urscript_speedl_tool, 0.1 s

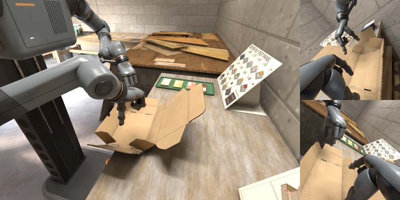R -64 322 427, 7 99 11, 57 -13 81, 69, tips 17 -13 122, 29 101 125, 6 44 75, -13 40 67. L -104 337 624, 15 97 -17, -46 22 86, 29, tips 17 -14 124, 26 -76 125, 6 -44 75, -13 -41 67. Base. Camera 454, 0 53 85, 100 0 0

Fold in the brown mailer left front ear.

speedl(in_tool([-0.007, 0.025, 0.107, 0.46, 0.00, 0.01]), a=5) # right
rq_move(71) # right
set_thumb([0.000, 0.000, 0.000]) # right
set_index([0.000, 0.000, 0.000]) # right
set_middle([0.000, 0.000, 0.000]) # right
set_ring([0.000, 0.000, 0.000]) # right
speedl(in_tool([0.019, 0.093, -0.041, 0.19, -0.09, -0.70]), a=5) # left
rq_move(176) # left
set_thumb([0.000, 0.000, 0.000]) # left
set_index([0.000, 0.000, 0.000]) # left
set_middle([0.000, 0.000, 0.000]) # left
set_ring([0.000, 0.000, 0.000]) # left
set_base([0.000, 0.000, 0.00])
